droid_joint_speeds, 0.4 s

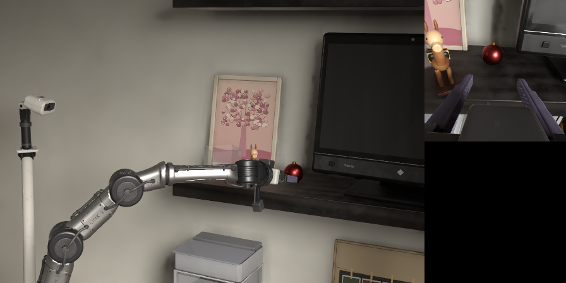R joints 8 16 23 51 71 52 -78, 647 91 49, 71 66 -26, 68 -74 -2, 72. Camera -97 -1378 455, 34 92 -18, 94 -34 1

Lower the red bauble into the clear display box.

[-0.20, 0.58, -0.25, -0.66, -0.20, -0.02, -0.50, 0.10]
